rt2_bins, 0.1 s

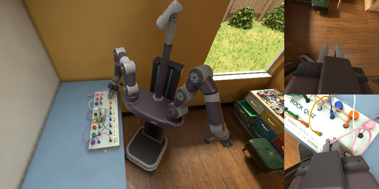R 28 -445 74, 59 -6 -81, -10 -99 0, 11. L 111 532 280, -30 54 -78, 87 50 1, 25. Base. Camera 712 248 1043, -63 -32 -70, -50 87 5

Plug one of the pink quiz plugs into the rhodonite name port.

0 128 128 132 128 128 128 255 128 128 128 128 128 128 188 128 128 128
